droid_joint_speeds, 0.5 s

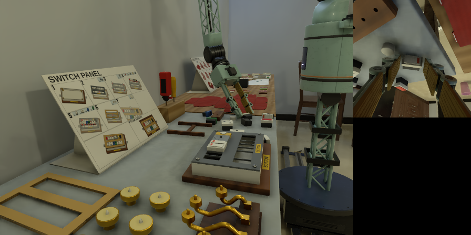R joints -28 71 116 75 38 -10, 404 430 33, -50 40 -77, -63 -78 0, 54. Torso joints 345. Base. Camera 284 1505 304, 38 -89 -26, -92 -38 -5

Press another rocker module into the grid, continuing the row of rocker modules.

[0.00, 0.00, 0.00, 0.02, 0.00, -0.01, 0.78, 0.000, 0.000, 0.000, 0.000]
